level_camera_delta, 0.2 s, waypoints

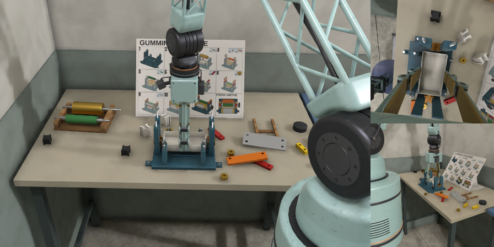R 4 745 1057, 0 100 0, 2 0 100, 79. Base. Camera 1627, 0 55 84, 100 -1 0

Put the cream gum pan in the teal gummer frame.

R501507500500500500495 B500500500
